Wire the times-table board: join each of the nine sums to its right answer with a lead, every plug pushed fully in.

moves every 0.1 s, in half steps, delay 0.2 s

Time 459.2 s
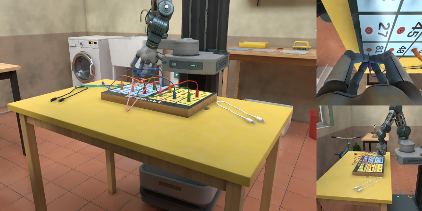C518 R478565587464590525408469477013t500488654i509500652m500520656r483500656e504446608

R496512502r509501495e502508498
R492510505m500488494r509501495
R494508504m500489495
R496508502r509500496
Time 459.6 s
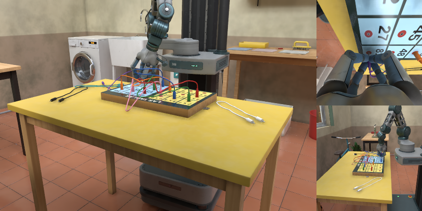C518 R478568587464590525408469477013t500487654i509500652m500520656r483500656e505448606

R496508502
R498506502
R502502498498500498500
R504498498493500490500
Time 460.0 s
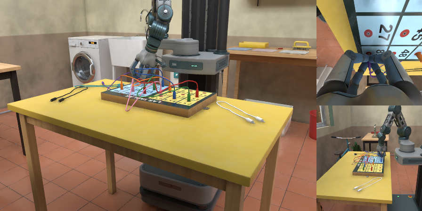C518 R477570588464590525408469477013t500488654i509500652m500520656r482500656e504448605

R506496496487498483500i499500499r510500495
R506496498482500473500m500489495
R506496498480500469500t500503499i496500498m500487494r512500494
R504498498485500479500t500504498i495500497m500485493r514500493
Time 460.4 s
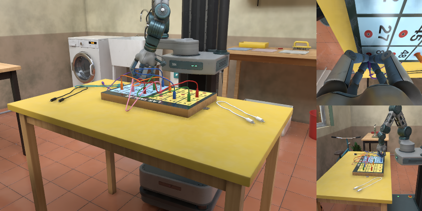C518 R478569587472594519405476478013t500487654i510500652m500519656r482500656e501446612

R502500498t500505497i494500496m500485492r514500492
Ri494500497
R502502498500500498500t500504498i495500497
Rt500502500i498500500m500489495r511500495
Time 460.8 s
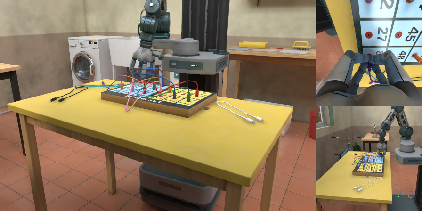C518 R478568587483598511403485480011t500488654i509500652m500518656r483500656e499444617

Rt500496503i507500504m500498500r501500500
Rt500495502i508500504m500499500
R502502498496498494500
R502500500489498481500t500501499i499500499m500492497r507500497
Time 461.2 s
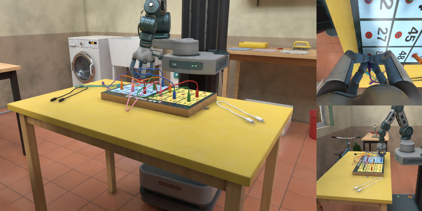C518 R478568587484598511403486481012t500487655i510500653m500519656r482500656e499444617

R500500502484500475500t500508496i490500494m500485492r514500493
R498502502485502479500t500509496i487500493m500484492r516500492
R500504500489500487500i491500495m500485492
R502504500t500499501i500500501m500493497r507500497
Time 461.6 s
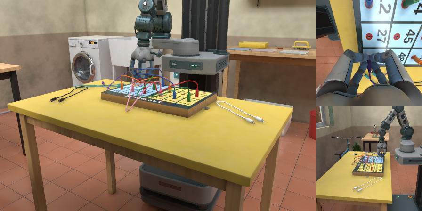C518 R479568587496600503402496481011t500488654i511500653m500518656r482500656e495443623

R502506500t500494503i508500504m500499500r501500500
R502506500500500498500i507500503
Rt500497501i504500501m500496499r503500499
Rt500504497i494500496m500489494r510500495
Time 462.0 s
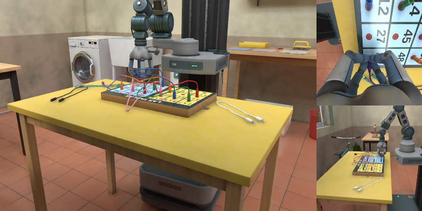C518 R479568587499600500402499481013t500487655i511500654m500519656r482500656e495443624

Rt500509495i487500493m500484491r515500492
hold
hold
Rt500499501i500500501m500492497r508500497
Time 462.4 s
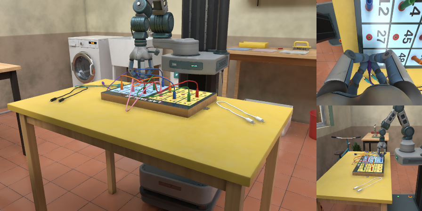C518 R479569587500600500402500481010t500489653i510500652m500518656r483500655e495443624

Rt500494503i508500504m500499500r501500500
Rm500499500
hold
Rt500503499i497500498m500492496r508500497
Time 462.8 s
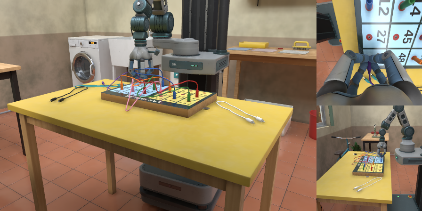C518 R479569587500600500402500481013t500487655i511500653m500519656r482500656e495443624

Rt500508496i488500494m500485493r514500493
Rt500509496i487500493m500484492r515500492
Ri491500495
Rt500499501i501500501m500493497r507500497
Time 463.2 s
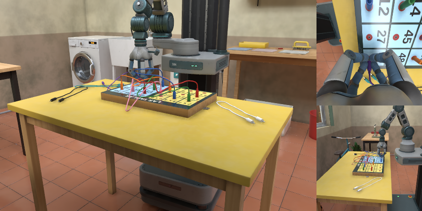C518 R479569587500600500402500481013t500487655i512500653m500519656r483500656e495443624

Rt500494502i508500503m500499499r500500501
Rt500494502r501500500
Rm500498499r501500499
Rt500503499i496500498m500492496r508500496
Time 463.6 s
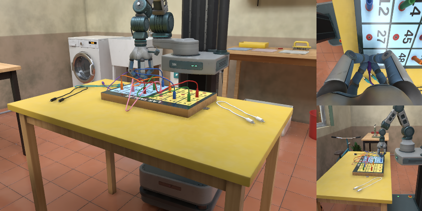C518 R479569587500600500402500481013t500487655i512500653m500519656r482500656e494443624

Rt500509496i488500494m500485493r514500493
Rt500509496i487500494m500484492r515500492
hold
Rt500498501i501500501m500494497r506500497
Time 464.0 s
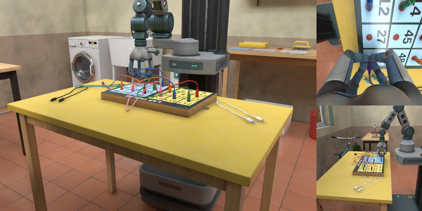C518 R479569587500600500402500481013t500487654i512500653m500519656r483500656e494443623

Rt500494503i508500504m500499500r500500501
Rr500500501
Rt500498501i503500501m500496499r503500499
Rt500505497i493500496m500489495r511500494
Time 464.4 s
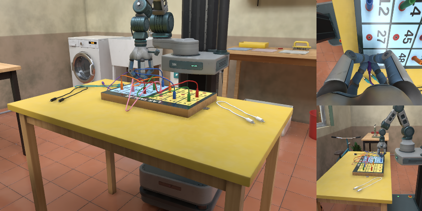C518 R479569587500600500402500481013t500487655i512500653m500519656r483500656e494443623

Rt500510495i486500493m500484492r516500491
Rt500508496i488500494r512500494
Rt500496504i505500505m500504505r495500505
Rt500495503i506500503m500505503r494500503
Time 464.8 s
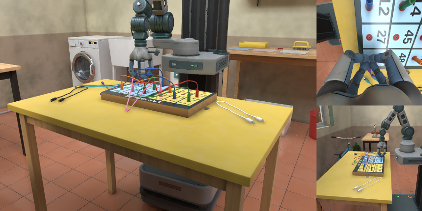C518 R479569587500600500402500481005t500488654i511500653m500512653r489500653e494443623

Rt500496503i505500504m500504504r495500504
R500494500
R500484500t500493500i507500501m500507501r493500501
R498468500t500491500i510500500m500510500r490500500
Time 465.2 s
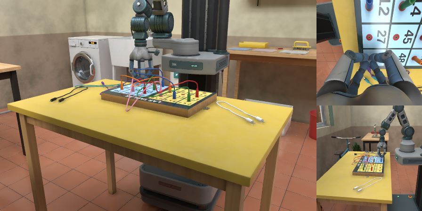C518 R479569587500600500402500481012t500484657i515500656m500515656r485500656e494443623

R496456504500502500500i509500500r491500500
R479460513500508500500
R460474527502514500500
R444488534502518500500
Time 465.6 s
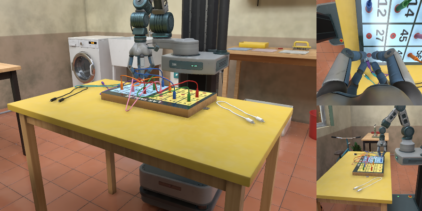C518 R478562587500600499402500482030t500476657i524500657m500524657r476500657e497440631

R438496538500520500500
R454500531500516500500
R473500516500508500500
R488500505500504500500
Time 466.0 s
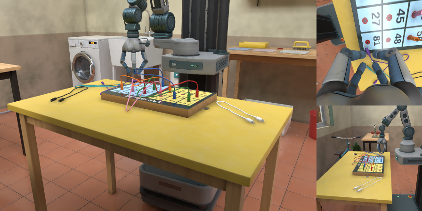C518 R467559594500600500400500495032t500475657i526500657m500526657r474500657e494441634

R496500502
R498500502
hold
hold
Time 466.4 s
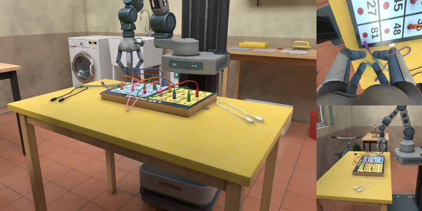C518 R464559596501600499400501498032t500475657i526500657m500526657r474500657e494441634

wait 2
R508504495500502500500
R513508491
R527514484502504502500
R535522480502506502500e507508480
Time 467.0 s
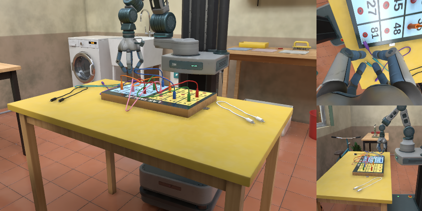C518 R465559596500600499400500498032t500475657i526500657m500526657r474500657e494441634

R531530480
R519534487500504500500
R508530493
R502522498
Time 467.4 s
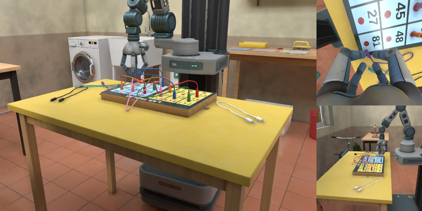C518 R471565592499600501400499502032t500475657i526500657m500526657r474500657e494443628

R500514502
R500512502
R500510500
R500510500t500505500i496500500m500495500r505500500
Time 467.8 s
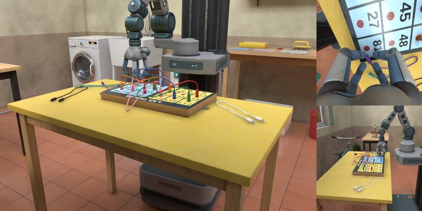C518 R472569591500600501400500503032t500475657i526500657m500526657r474500657e492444625

Rm500491500
Ri496500500m500496500
Ri496500500m500501500r505500500
R500500500t500499500i496500500r499500500
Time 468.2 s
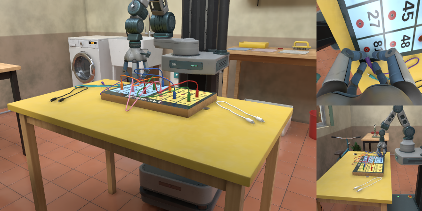C518 R472571591500600501400500502027t500477658i523500657m500523658r477500657e491445624

R500498500t500499500i496500500r499500500
R498496500t500502499i498500499m500495498r504500498
R500492500t500508497i492500496m500488495r512500495
R500488498t500510496i490500494m500485494r515500494
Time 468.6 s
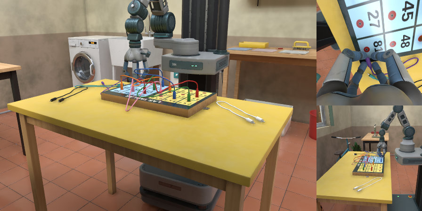C518 R472571591500600501400500503027t500478658i519500657m500524658r478500658e492445624

R500484500
R500482500t500504498
R500480500i497500499m500487494r510500495
R500480500
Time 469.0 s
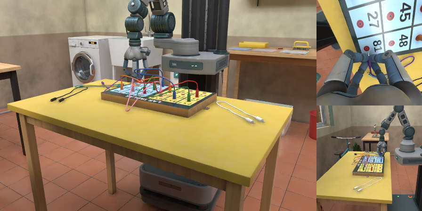C518 R472568591500600501400500502015t500487654i511500653m500520657r483500656e493443627

R500486500i499500500
hold
hold
hold
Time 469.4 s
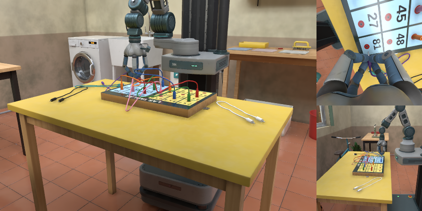C518 R472565591500600501400500503014t500487654i511500653m500520657r483500656e494442629

R500494500
R500488500500498502500
R504490496504496506500m499488494
R512496493509492513500m499488494
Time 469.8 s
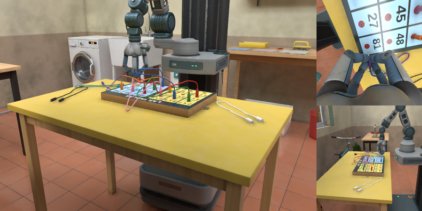C518 R472564591500600501400499502014t500487654i511500653m500520657r483500656e494442629

R519502487520484525500m499487494
R525506484529478536500m499488494
R527508482533478538500m499487494r511501494
R523506484528480534500t500502499i497501499m499485493r513501493
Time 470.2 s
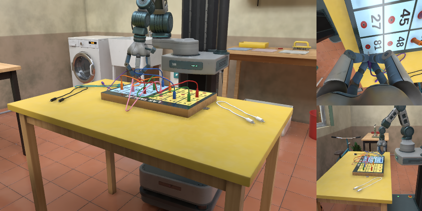C518 R475563589482598512402483490014t500487654i511500653m500520657r483500656e499442622

R515504489519486521500t500501499i499501499m499487493r511501494
R508504495509494509500t500501500i500501500m499487494r510501495
R502504500504498504500i500501500m498487494r510501495
Ri500501500m498488494r510501495
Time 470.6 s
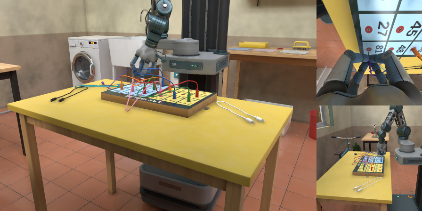C518 R478564587465591523407470477014t500487654i511500653m500520657r484500656e503444610

Ri500501500m498488494r510501494
Ri499501500m498487494r510501494
Ri499501500m498487494r510501495
Ri500501500m498487494r510501495
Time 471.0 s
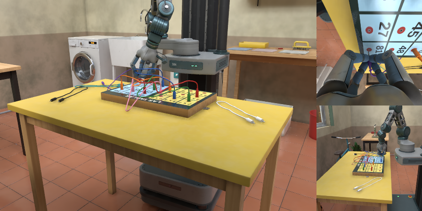C518 R478565587464590524408469476014t500487654i511500653m500520657r484500656e504445608

Ri500501500m498487494r510501495
Rt500501499i500501500m498487494r510501495
Ri500501500m498487494r510501495
Ri500501500m498487494r510501495
R500502498i500501500m498487494r510501495
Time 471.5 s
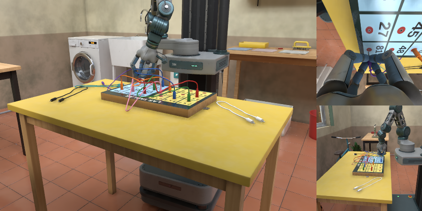C518 R478565587464590524408469476014t500487654i511500653m500520657r483500656e504445608

R498506498i500501500m498487494r510501495
R496510498i500501500m498487494r510501495
R496512500i500501501m498487494r510501495e504510496
R494510502i500501501m498487494r510501495
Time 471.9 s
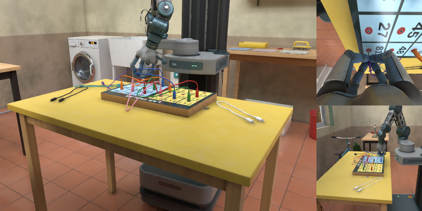C518 R477565587464590524408469476014t500487654i511500653m500520657r483500656e504446608

R494508504i500501500m498487494r510501495
R492510505i497500498m500489495
R494508504
R496506504m500488495
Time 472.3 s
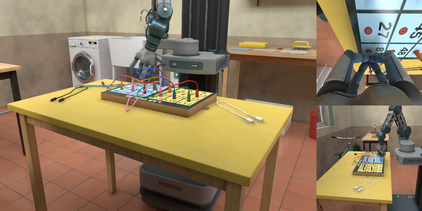C518 R476568588464590524408469476014t500487654i511500653m500520657r483500656e504447606

R498506502500500502500m500487494
R502506500500500500500t500502499i495500498m500485493r512500494
R504502498493500492500t500503499i493500497m500483492r514500493
R506498496487500481500t500504498i493500496m500482490r515500492
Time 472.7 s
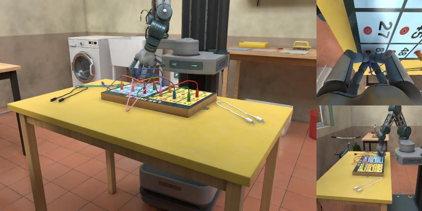C518 R476569588463590524408469477015t500487654i511500653m500521657r483500656e504448606

R508496495482500473500
R510494495480500469500i494500497m500484492
R508496495487498479500
R504500496493498490500
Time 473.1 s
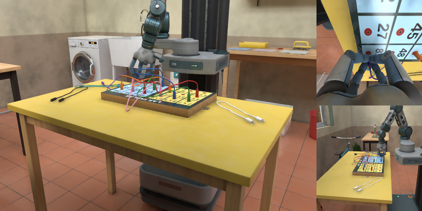C518 R477568587477596515404480479011t500488653i509500652m500519656r484500656e501445613

hold
hold
hold
hold
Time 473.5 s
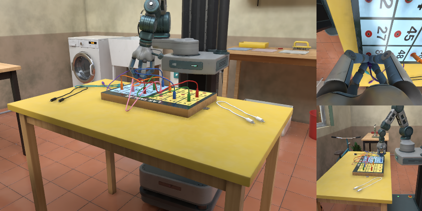C518 R478567587483598511403485479011t500488653i509500652m500518656r484500655e499443618

R504502498491500487500t500501500i498500499m500489495r511500495
R506500500482500475500t500494503i507500503m500498499r502500500
R502500500482500475500t500495503m500498500r501500500
R502502500489500483500t500500501i499500500m500492497r508500497
